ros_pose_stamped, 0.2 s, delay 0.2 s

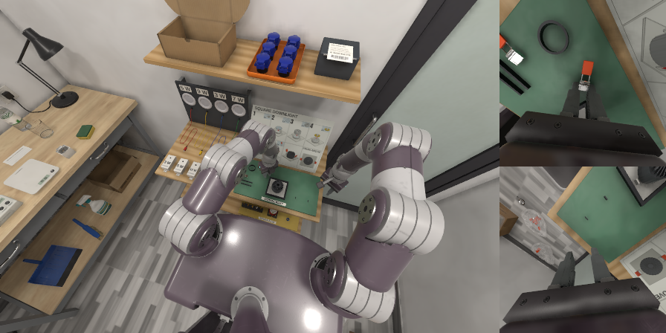R 444 -210 983, 0 0 -100, 56 83 0, 32. L 496 82 874, 0 0 -100, 70 -72 0, 17. Base. Camera 7 21 1764, 49 16 -86, 31 -95 0
right_pose: {position: {x: 0.4442, y: -0.2102, z: 0.9831}, orientation: {x: 0.292, y: 0.956, z: -0.002, w: 0.002}}
right_gripper: {position: 0.0322}
left_pose: {position: {x: 0.4964, y: 0.0821, z: 0.8741}, orientation: {x: -0.927, y: -0.376, z: 0.000, w: 0.002}}
left_gripper: {position: 0.0166}
base: {forward: 0.0000, left: 0.0000, turn_left: 0.000}

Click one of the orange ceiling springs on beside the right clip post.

right_pose: {position: {x: 0.4445, y: -0.2106, z: 0.9829}, orientation: {x: 0.292, y: 0.956, z: -0.002, w: 0.001}}
left_pose: {position: {x: 0.4965, y: 0.0803, z: 0.8885}, orientation: {x: -0.888, y: -0.460, z: 0.010, w: -0.016}}
left_gripper: {position: 0.0000}
base: {forward: 0.0001, left: 0.0000, turn_left: 0.000}
